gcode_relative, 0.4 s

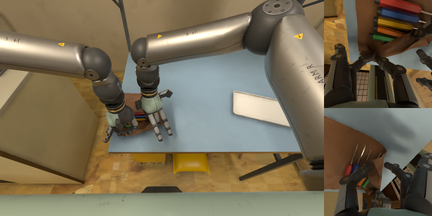R 433 40 32, -25 -1 -97, -80 -56 21, 29, tips 0 -24 145, 23 99 132, 0 22 147, -23 101 131. L 383 131 43, -12 -7 -99, 13 -99 6, 0, tips 0 0 143, 23 -84 143, 0 -16 145, -23 -86 142. Base. Camera 127 1 574, 57 -1 -82, -1 -100 0

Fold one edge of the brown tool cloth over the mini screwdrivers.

T1 G91 G1 X-10.8 Y-6.4 Z2.3 A0.0 B0.0 C0.0 S28.5
T2 G91 G1 X-2.5 Y-4.7 Z-2.3
